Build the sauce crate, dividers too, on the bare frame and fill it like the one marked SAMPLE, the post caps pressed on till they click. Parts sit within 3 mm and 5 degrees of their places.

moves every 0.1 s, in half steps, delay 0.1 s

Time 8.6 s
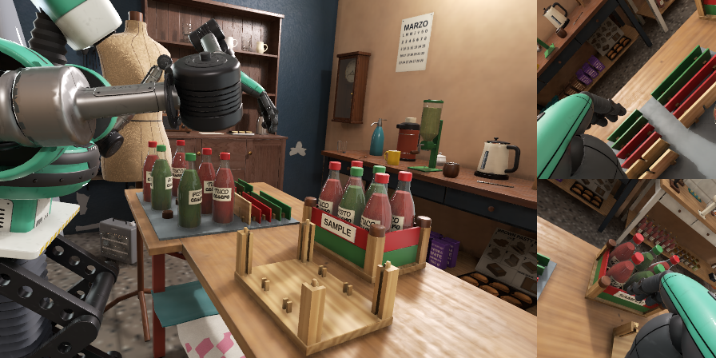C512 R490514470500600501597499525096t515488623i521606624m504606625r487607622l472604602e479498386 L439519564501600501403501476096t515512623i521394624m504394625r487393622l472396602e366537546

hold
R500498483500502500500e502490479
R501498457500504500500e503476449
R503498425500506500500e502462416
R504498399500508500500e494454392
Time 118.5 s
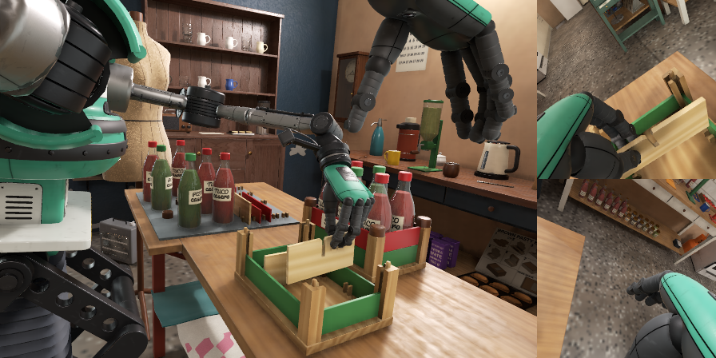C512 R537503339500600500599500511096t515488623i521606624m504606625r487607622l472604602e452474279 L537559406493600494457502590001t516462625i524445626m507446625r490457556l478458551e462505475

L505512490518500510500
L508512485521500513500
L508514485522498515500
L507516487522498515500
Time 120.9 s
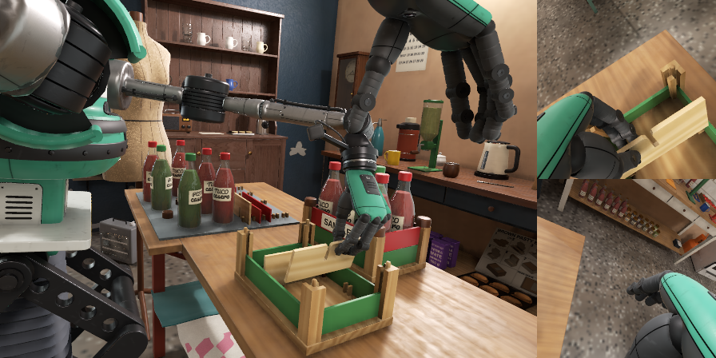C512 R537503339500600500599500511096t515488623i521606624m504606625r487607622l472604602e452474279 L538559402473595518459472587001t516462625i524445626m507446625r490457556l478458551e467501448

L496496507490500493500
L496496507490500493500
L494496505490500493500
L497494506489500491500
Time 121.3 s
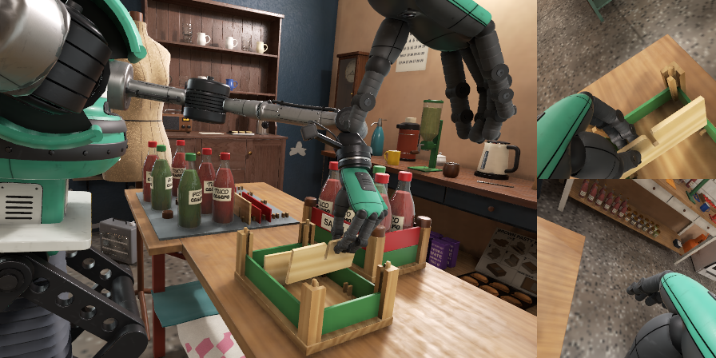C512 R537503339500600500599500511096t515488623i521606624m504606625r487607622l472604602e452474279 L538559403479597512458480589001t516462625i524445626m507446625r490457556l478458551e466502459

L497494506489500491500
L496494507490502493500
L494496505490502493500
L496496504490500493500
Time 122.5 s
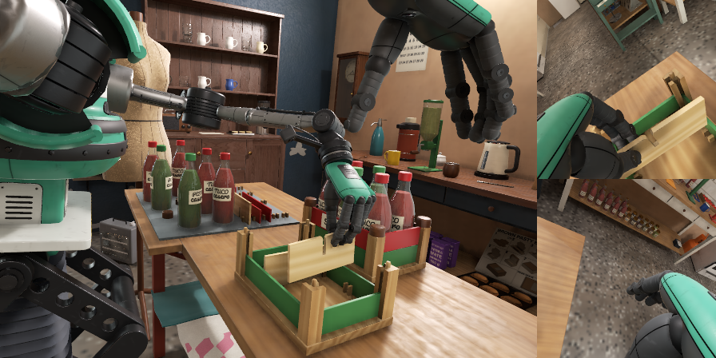C512 R537503339500600500599500511096t515488623i521606624m504606625r487607622l472604602e452474279 L537557405492600495458501591001t516462625i524445626m507446625r490457556l478458551e462506474

L500500500501504501500
L500504500503504503500
L500508500
L500512500501500501500
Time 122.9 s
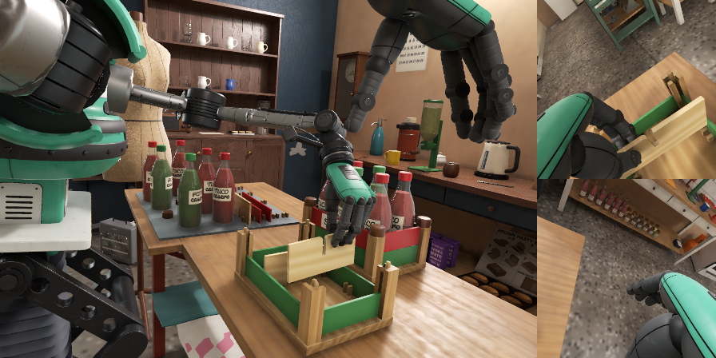C512 R537503339500600500599500511096t515488623i521606624m504606625r487607622l472604602e452474279 L537558405491599496459500591001t516462625i524445626m507446625r490457556l478458551e462507472

L502514496510500505500
L505514490518500510500
L508512485522500512500
L506514483522498515500
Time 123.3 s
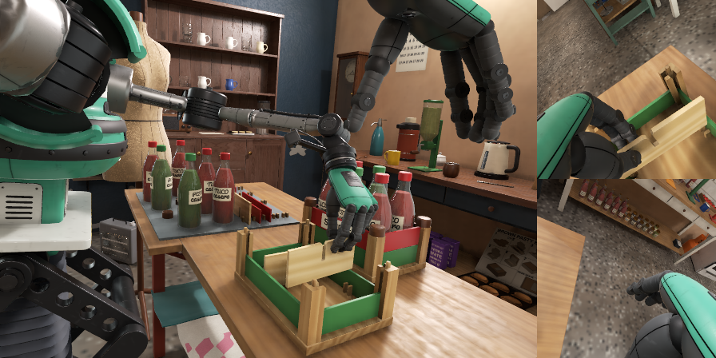C512 R536503340500600500599500511096t515488623i521606624m504606625r487607622l472604602e452474279 L537561405486599504459491591001t516462625i524445626m507446625r490457556l478458551e465505464

L509516486522498515500
L509516489521500516500
L504512493512500510500
L500506497505500506500
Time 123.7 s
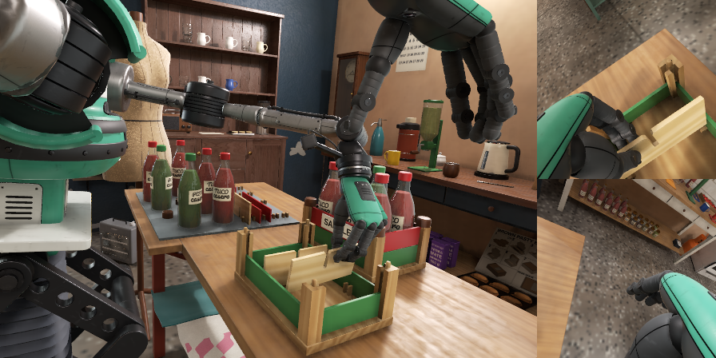C512 R537503339500600500599500511096t515488623i521606624m504606625r487607622l472604602e452474279 L538564402475595518461473588001t516462625i524445626m507446625r490457556l478458551e467503446

hold
L500500500
hold
hold
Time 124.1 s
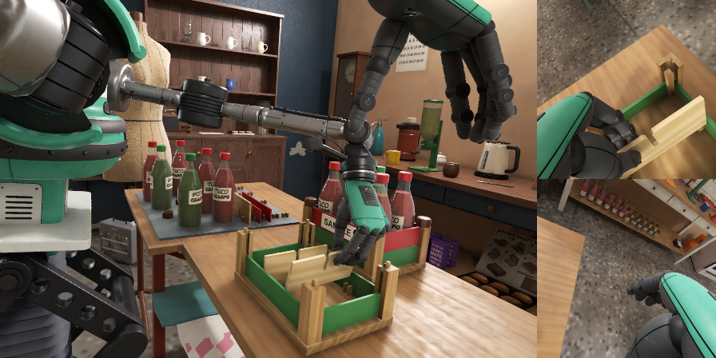C512 R537503339500600500599500511096t515488623i521606624m504606625r487607622l472604602e452474279 L538564402474595519461472588001t516462625i524445626m507446625r490457556l478458551e467503444

L500488500
L500478500
L499472501
L497472500
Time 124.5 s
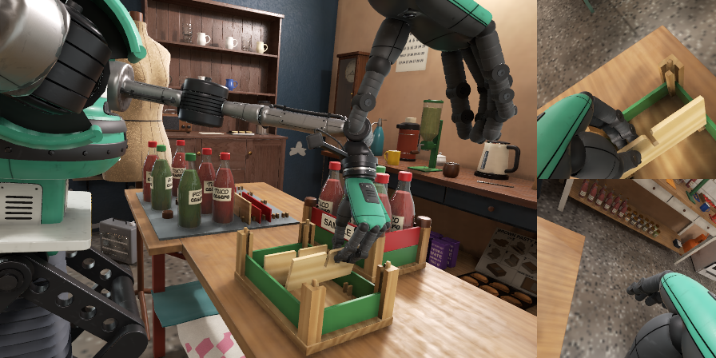C512 R537503339500600500599500511096t515488623i521606624m504606625r487607622l472604602e452474279 L539562402474595519461472588001t516462625i524445626m507446625r490457556l478458551e467502445

L500472500
L500476500
hold
hold
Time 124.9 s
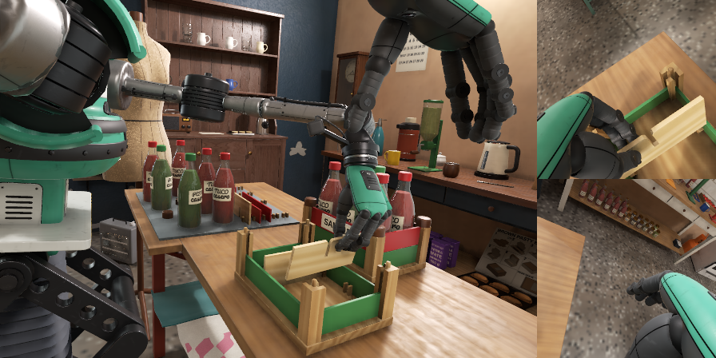C512 R537503339500600500599500511096t515488623i521606624m504606625r487607622l472604602e452474279 L538557402474595519461472588001t516462625i524445626m507446625r490457556l478458551e467500447

L500498500
hold
hold
L499500501497500497500
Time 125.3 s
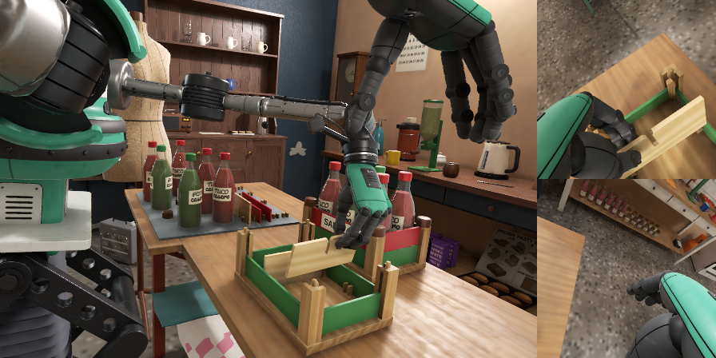C512 R537503339500600500599500511096t515488623i521606624m504606625r487607622l472604602e452474279 L538557402474595519461472588001t516462625i524445626m507446625r490457556l478458551e467500447

L497500506493500496500
L497500508490500493500
L496498507490500493500
L496498504490500493500
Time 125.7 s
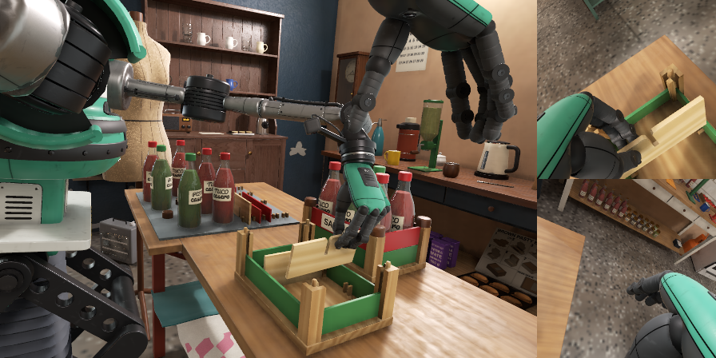C512 R537503339500600500599500511096t515488623i521606624m504606625r487607622l472604602e452474279 L538557403478596515460477589001t516462625i524445626m507446625r490457556l478458551e467501455

L496500504489502494500
L497500506489502494500
L496500507490500493500
L496498507490500493500
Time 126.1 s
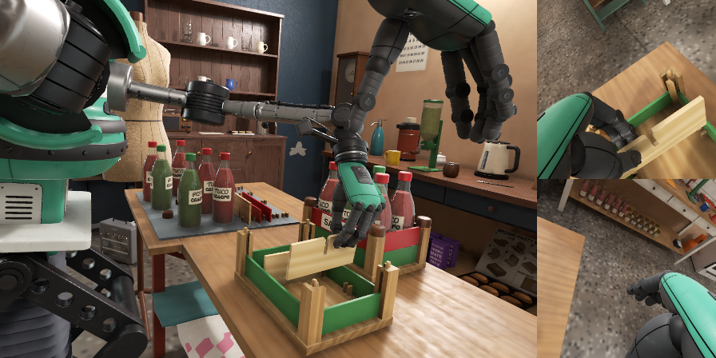C512 R537503339500600500599500511096t515488623i521606624m504606625r487607622l472604602e452474279 L538557404483598507460487591001t516462625i524445626m507446625r490457556l478458551e465504463

L496498507490500493500e492504532
L497498506489502494500
L497500506490502493500
L497500506492500494500t499487496m499507497
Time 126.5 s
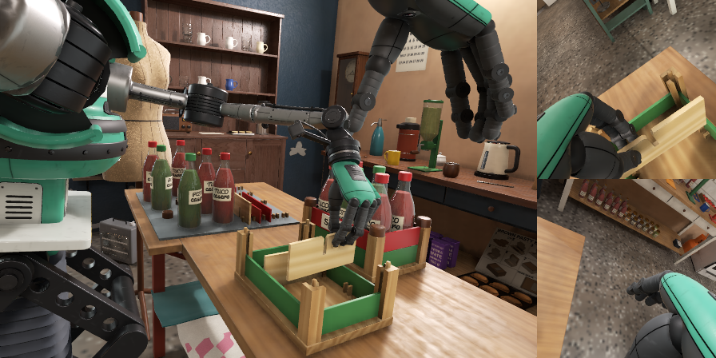C512 R537503339500600500599500511096t515488623i521606624m504606625r487607622l472604602e452474279 L537557405487599501460494592001t516462625i524445626m507446625r490457556l478458551e464505469

L497500506493500496500
hold
L499500501
hold
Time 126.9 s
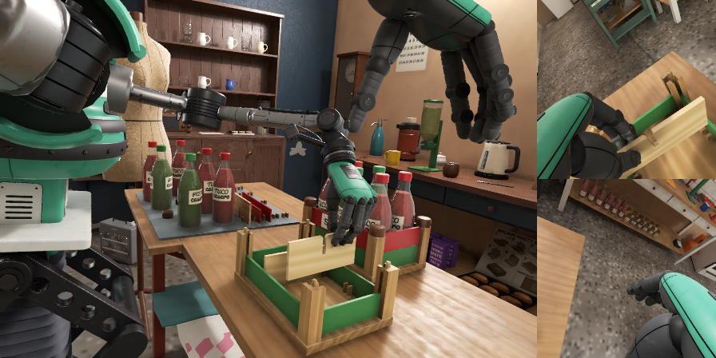C512 R537503339500600500599500511096t515488623i521606624m504606625r487607622l472604602e452474279 L537557405490599497460499592001t516462625i524445626m507446625r490457556l478458551e463506472

hold
L497502500500498497500
L497504500500496497500
L499508501
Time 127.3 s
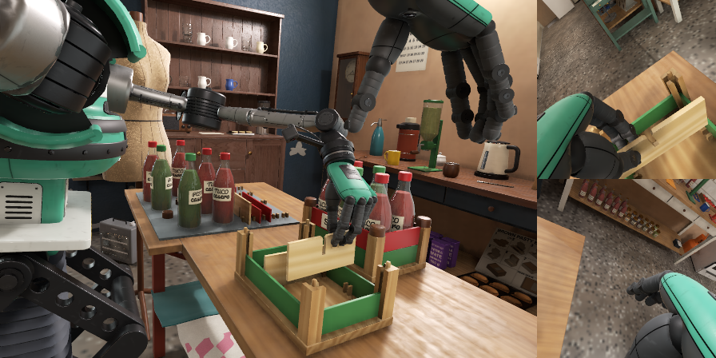C512 R537503339500600500599500511096t515488623i521606624m504606625r487607622l472604602e452474279 L537557405492600497459499591001t516462625i524445626m507446625r490457556l478458551e462507473

L500512500
L503514494510500505500
L506514489518498510500
L508512485522498512500
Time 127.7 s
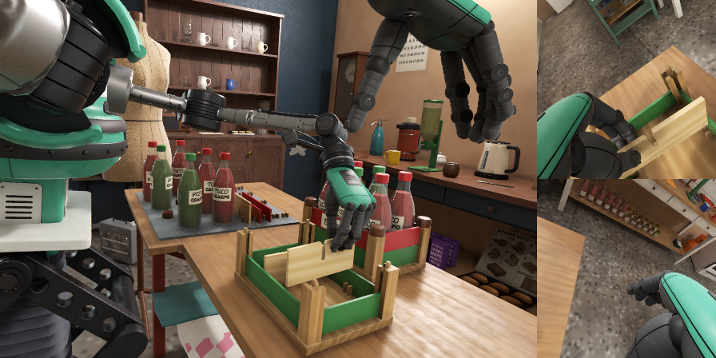C512 R536503339500600500599500511096t515488623i521606624m504606625r487607622l472604602e452474279 L537560405488599503458492591001t516462625i524445626m507446625r490457556l478458551e464506468

L506514486522498515500
L506516486521500516500
L509516489521500516500
L507514493514500512500
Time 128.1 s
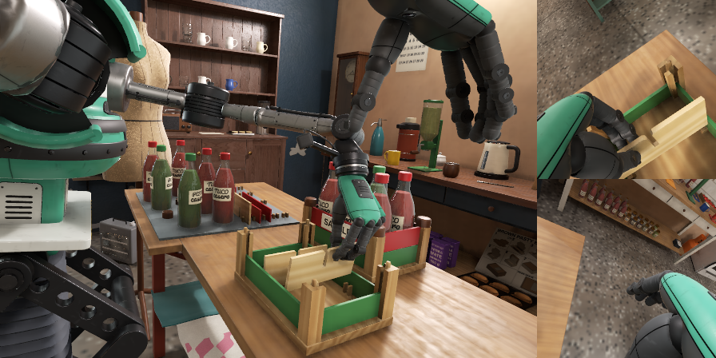C512 R537503339500600500599500511096t515488623i521606624m504606625r487607622l472604602e452474279 L538563403477596517460474588001t516462625i524445626m507446625r490457556l478458551e467504451

L503510497507500507500
hold
hold
hold
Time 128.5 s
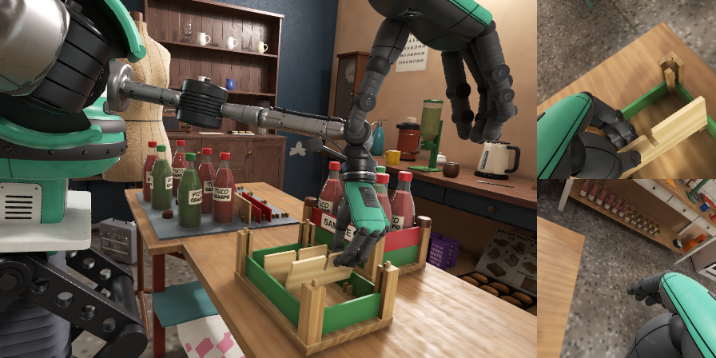C512 R537503339500600500599500511096t515488623i521606624m504606625r487607622l472604602e452474279 L538565402474594520461471587001t516462625i524445626m507446625r490457556l478458551e467503443

L500500500
L500498500
L499488499
L500478500
L499472501
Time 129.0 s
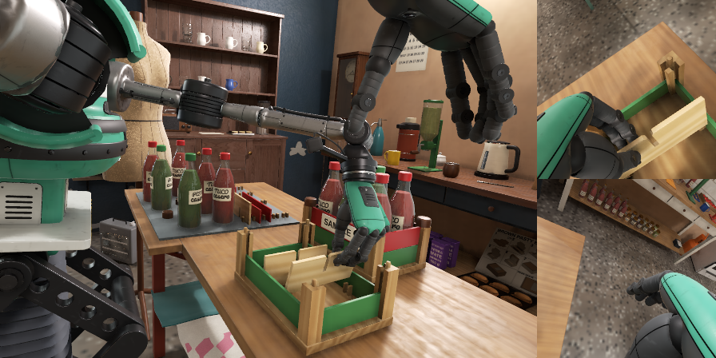C512 R537503339500600500599500511096t515488623i521606624m504606625r487607622l472604602e452474279 L538563402474594520460471587001t516462625i524445626m507446625r490457556l478458551e467502444

L499472501
L500474500
L500478500
hold
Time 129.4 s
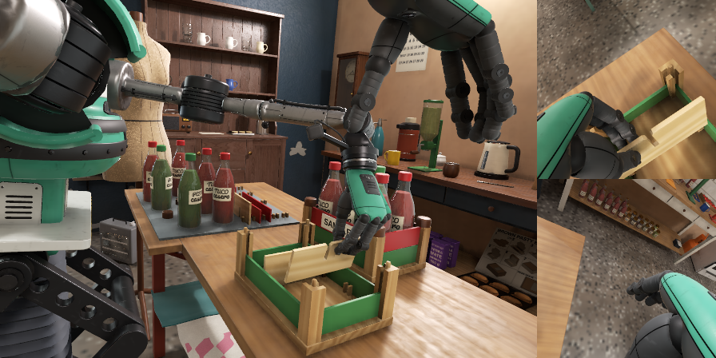C512 R537503339500600500599500511096t515488623i521606624m504606625r487607622l472604602e452474279 L539558402474594520460471587001t516462625i524445626m507446625r490457556l478458551e467500446

hold
hold
L499498501497500497500
L497498503493500496500
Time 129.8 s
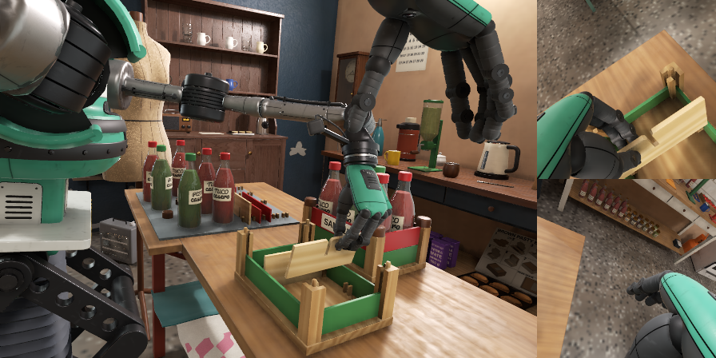C512 R537503339500600500599500511096t515488623i521606624m504606625r487607622l472604602e452474279 L538557402475595520460471587001t516462625i524445626m507446625r490457556l478458551e467500448

L497498506490500493500
L496498507490502493500
L496498507490502493500
L497498506490500493500
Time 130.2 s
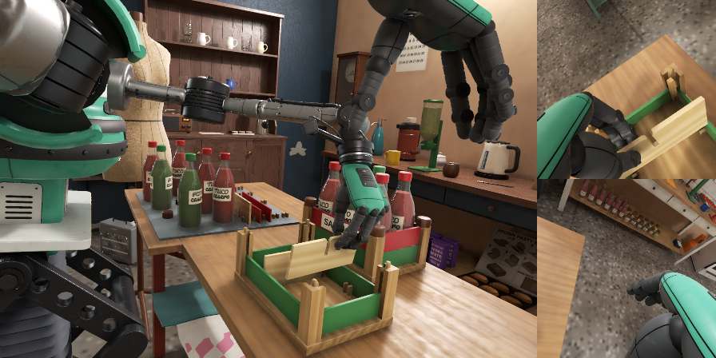C512 R537503339500600500599500511096t515488623i521606624m504606625r487607622l472604602e452474279 L538557403480597514460479589001t516462625i524445626m507446625r490457556l478458551e467502457

L498498504489500494500e493502537
L497498506489502494500
L496498507490502493500t501487496m499508496
L496498504489500491500
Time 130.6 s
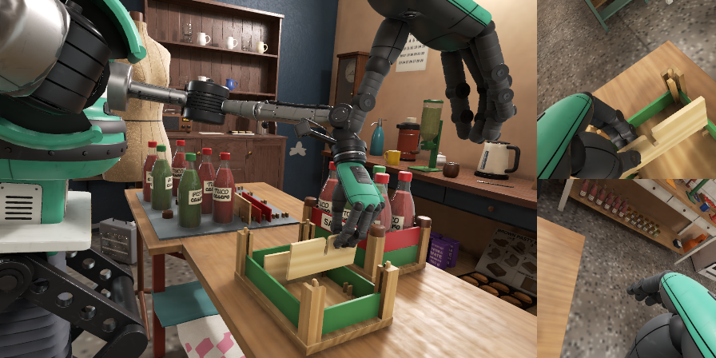C512 R537503339500600500599500511096t515488623i521606624m504606625r487607622l472604602e452474279 L538557404484598508460487591001t516462625i524445626m507446625r490457556l478458551e465503465

L496498504490500493500
L496498504490502493500
L497498506492502494500
L497498506492500494500
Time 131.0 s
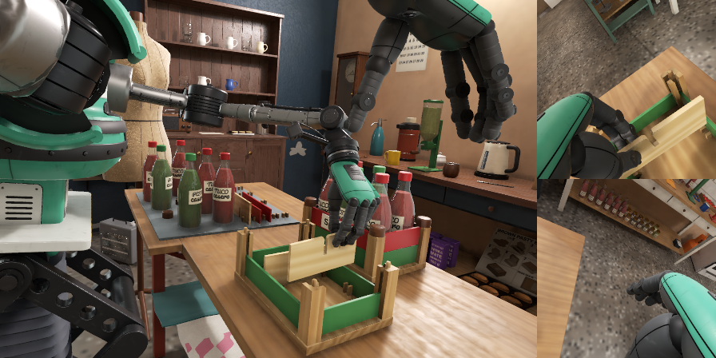C512 R537503339500600500599500511096t515488623i521606624m504606625r487607622l472604602e452474279 L537557405490599501460495592001t516462625i524445626m506447625r490457556l478458551e463505470

L499498501494500497500
L499500501
hold
L500500500
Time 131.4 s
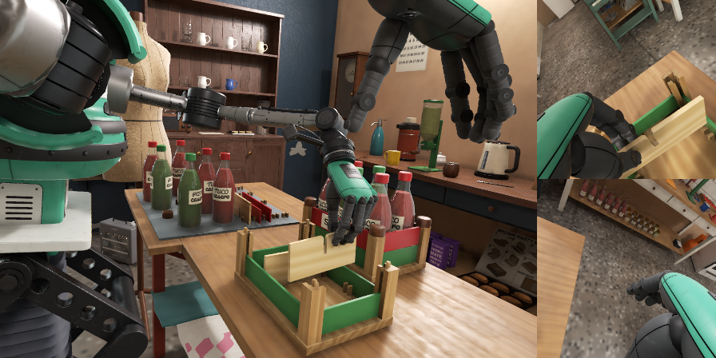C512 R537503339500600500599500511096t515488623i521606624m504606625r487607622l472604602e452474279 L537557405492600498460499592001t516462625i524445626m506447625r490457556l478458551e463506472

L500500500
L499504501
L497508503499502501500
L497510503
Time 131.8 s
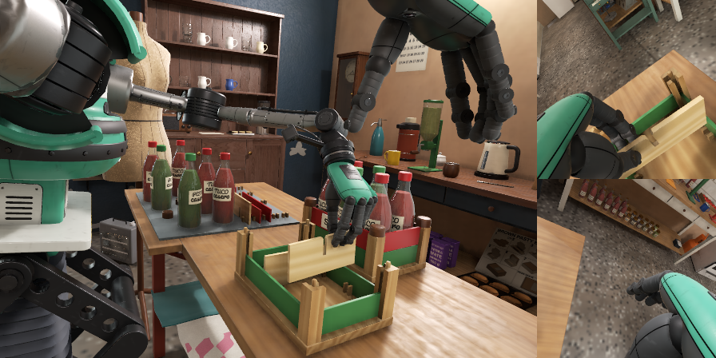C512 R537503339500600500599500511096t515488623i521606624m504606625r487607622l472604602e452474279 L537558405491600497461499592001t516462625i524445626m506447625r490457556l478458551e462507472

L500510500501500501500
L503512494510498505500
L506514489518498510500
L506512486522500515500
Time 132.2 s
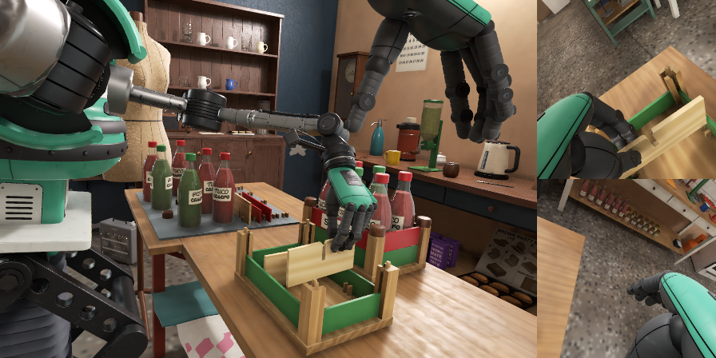C512 R536503339500600500599500511096t515488623i521606624m504606625r487607622l472604602e452474279 L537560405487599503460492591001t516462625i524445626m506447625r490457556l478458551e464506467

L508514485522500515500
L509516486522498515500
L509516489519498515500
L503510494512500510500
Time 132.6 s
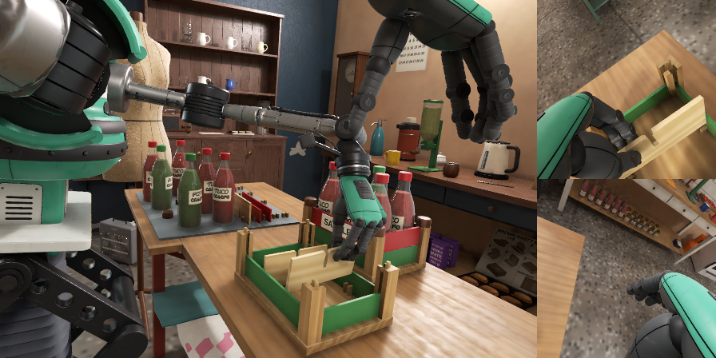C512 R537503339500600500599500511096t515488623i521606624m504606625r487607622l472604602e452474279 L538563403476596518461474588001t516462625i524445626m506447625r490457556l478458551e467504449

L500504497
L500502503503500500500
Lt499487496
hold
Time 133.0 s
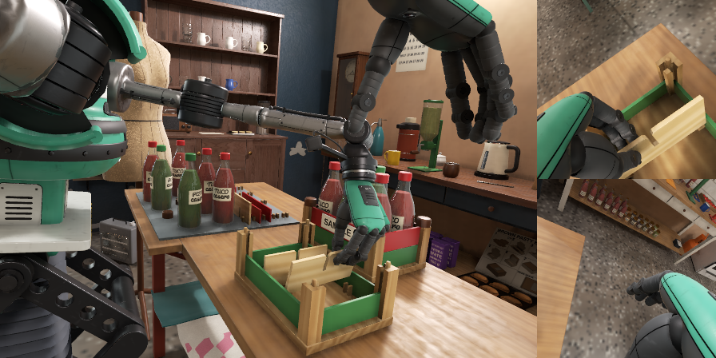C512 R537503339500600500599500511096t515488623i521606624m504606625r487607622l472604602e452474279 L538564403474594520462471588001t516462625i524445626m506447625r490457556l478458551e467503444

hold
L500488500
L500476500
L500470500
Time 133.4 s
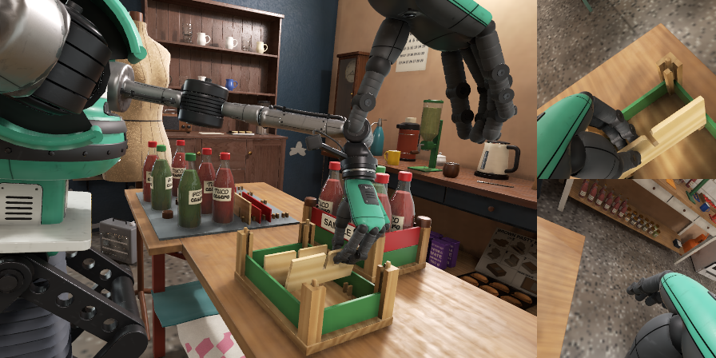C512 R537503339500600500599500511096t515488623i521606624m504606625r487607622l472604602e452474279 L538562402475595521462471588001t516462625i524445625m506447625r490457556l478458551e467502445

L499472499
L500474500
L500478500
L499486501
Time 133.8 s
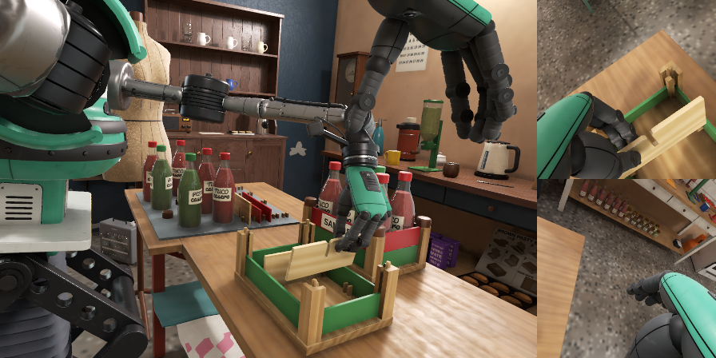C512 R537503339500600500599500511096t515488623i521606624m504606625r487607622l472604602e452474279 L538557402475595520462471588001t516462625i524445625m506447625r490457556l478458551e467500446

hold
hold
hold
L499500501494500497500
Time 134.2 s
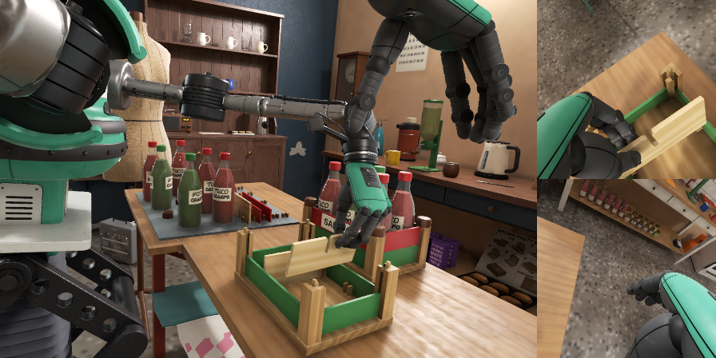C512 R537503339500600500599500511096t515488623i521606624m504606625r487607622l472604602e452474279 L538556402475595520462471588001t516462625i524445625m506447625r490457556l478458551e467500447

L497500503490500493500
L497500506486502491500e497506555
L496500507486502491500
L496502507486502491500
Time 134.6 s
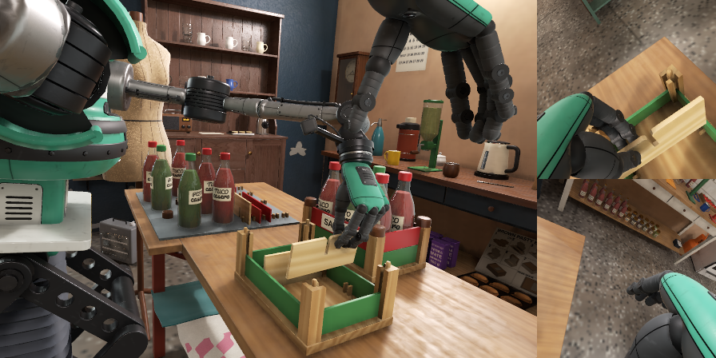C512 R537503339500600500599500511096t515488623i521606624m504606625r487607622l472604602e452474279 L538556403480597513461480590001t516462625i524445625m506447625r490457556l478458551e467501457

L497502506486500491500
L497500506486500491500
L497500506488502490500
L496502507489502491500
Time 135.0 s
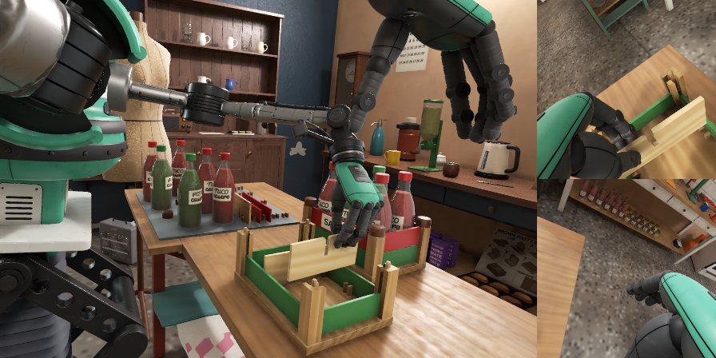C512 R537503339500600500599500511096t515488623i521606624m504606625r487607622l472604602e452474279 L538557404488599503461492592001t516462625i524445625m506447625r490457556l478458551e465504466

L497500506490500493500
L497498503493500496500
hold
hold
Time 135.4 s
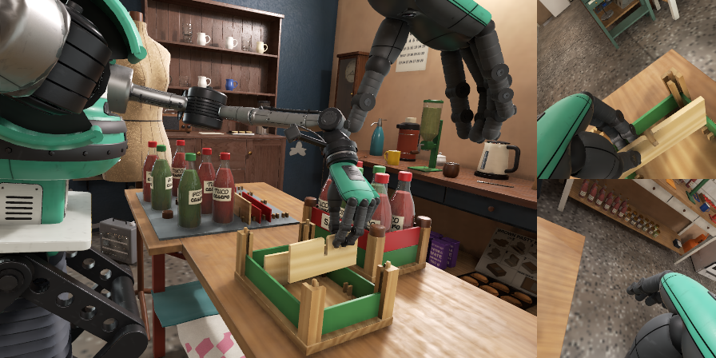C512 R537503339500600500599500511096t515488623i521606624m504606625r487607622l472604602e452474279 L537557404491600499461497592001t516462625i524445625m506447625r490457556l478458551e463506470

L500500500
hold
L500500500e503482500
Le504468502
Le506460500
